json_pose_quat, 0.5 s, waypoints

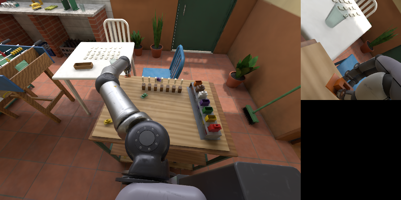R 296 -754 851, 0 -1 -100, 16 -99 1, 9, tips 12 27 104, 20 48 106, 5 49 105, -8 34 51. Base. Head -85 52. Camera 57 -78 1419, 5 -61 -79, -100 -9 0
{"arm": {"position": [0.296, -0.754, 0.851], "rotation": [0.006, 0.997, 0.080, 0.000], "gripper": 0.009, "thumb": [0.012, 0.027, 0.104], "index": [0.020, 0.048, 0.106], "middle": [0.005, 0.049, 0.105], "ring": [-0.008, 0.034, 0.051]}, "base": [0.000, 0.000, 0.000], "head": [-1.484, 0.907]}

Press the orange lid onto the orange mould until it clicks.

{"arm": {"position": [0.174, -0.735, 0.911], "rotation": [0.086, 0.996, 0.012, -0.006], "gripper": 0.000, "thumb": [0.014, 0.045, 0.098], "index": [0.018, 0.039, 0.102], "middle": [0.005, 0.041, 0.101], "ring": [-0.008, 0.035, 0.049]}}
